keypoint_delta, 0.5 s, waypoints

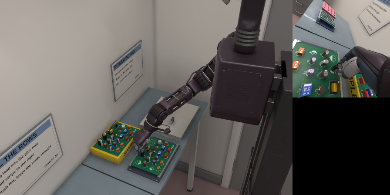R -47 937 885, -3 100 1, -85 -2 -52, 9, tips 12 23 104, 13 53 105, 5 38 53, -9 36 47, -19 35 43. Base. Camera 1792, -2 59 81, 100 3 0

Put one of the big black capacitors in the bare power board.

R499503502493499493509499503t502512497i502488496m500500500r500500500l500500500 B500500500
